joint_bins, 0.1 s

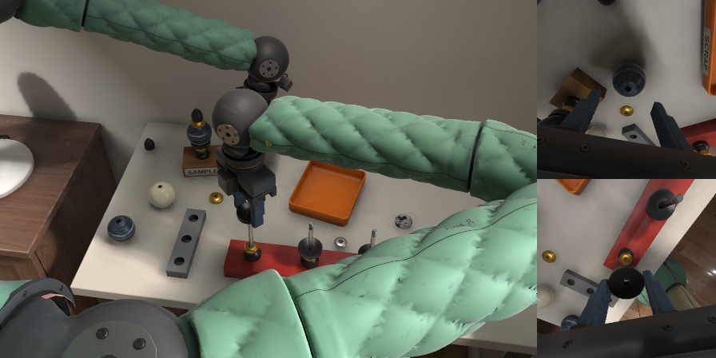R joints 94 56 -104 135 -96 81 -61, 540 -196 163, 0 0 -100, -63 -78 1, 44. L joints 96 7 -116 80 108 -80 28, 776 -116 87, -20 17 -97, -63 -78 0, 70. Torso joints 715. Base. Camera -78 -430 913, 67 21 -71, 28 -96 -2

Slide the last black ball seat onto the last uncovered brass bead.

128 128 128 128 128 128 128 78 128 128 128 128 128 128 128 162 128 128 128 128
